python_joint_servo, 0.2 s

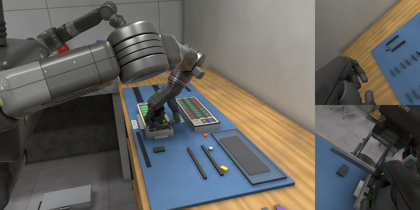R joints 115 3 -117 65 -40 102 54, 466 -36 40, 1 -15 -99, -100 -4 -1, 15, tips 17 25 106, 17 68 108, 7 43 74, -10 40 66, -22 39 60. L joints 146 89 -113 108 87 -76 17, 459 457 164, 0 0 -100, -100 4 0, 8, tips 17 -30 106, 18 -64 108, 7 -43 74, -9 -40 66, -22 -39 59. Torso joints 169. Base. Camera 330 -665 407, 17 90 -41, 98 -21 -5
right.servo_j([2.006, 0.044, -2.047, 1.129, -0.706, 1.778, 0.947])
right.gripper.move(0.015)
right.move_thumb(0.017, 0.025, 0.106)
right.move_index(0.017, 0.068, 0.108)
right.move_middle(0.007, 0.043, 0.074)
right.move_ring(-0.010, 0.040, 0.066)
right.move_little(-0.022, 0.039, 0.060)
left.servo_j([2.554, 1.561, -1.974, 1.884, 1.516, -1.330, 0.294])
left.gripper.move(0.008)
left.move_thumb(0.017, -0.030, 0.106)
left.move_index(0.018, -0.064, 0.108)
left.move_middle(0.007, -0.043, 0.074)
left.move_ring(-0.009, -0.040, 0.066)
left.move_little(-0.022, -0.039, 0.059)
torso.move(0.169)
base.move(0.000, 0.000, 0.000)

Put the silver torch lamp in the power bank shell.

right.servo_j([2.002, 0.033, -2.047, 1.106, -0.763, 1.832, 0.818])
right.gripper.move(0.018)
right.move_thumb(0.017, 0.023, 0.107)
right.move_index(0.017, 0.067, 0.108)
right.move_middle(0.006, 0.043, 0.074)
right.move_ring(-0.010, 0.040, 0.067)
right.move_little(-0.021, 0.039, 0.060)
left.move_thumb(0.018, -0.030, 0.106)
left.move_index(0.018, -0.063, 0.108)
left.move_middle(0.007, -0.043, 0.073)
left.move_little(-0.021, -0.039, 0.059)
